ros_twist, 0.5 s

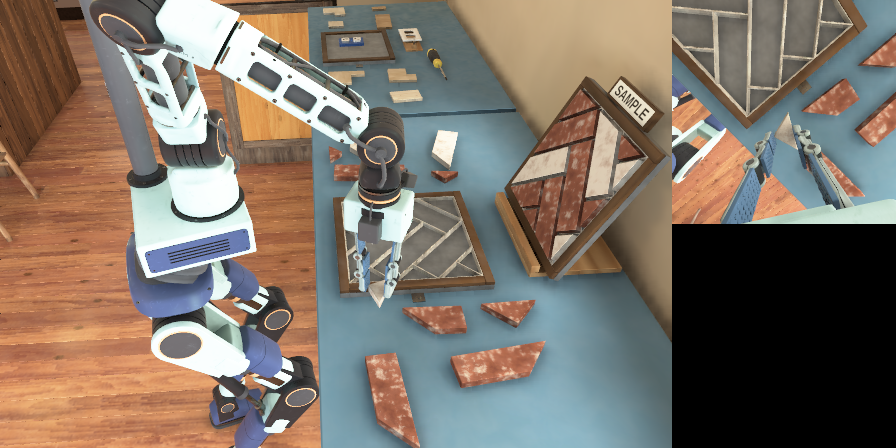R 266 -336 945, 0 -1 -100, 75 -66 0, 31. Base. Camera 2 -933 1609, 24 74 -63, 94 -33 -3

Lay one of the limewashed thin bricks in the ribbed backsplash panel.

twist: {linear: {x: 0.026, y: 0.093, z: -0.001}, angular: {x: 0.00, y: 0.00, z: -1.36}}
gripper: {position: 0.020}
cmd_vel: {linear: {x: 0.000, y: 0.000}, angular: {z: 0.000}}
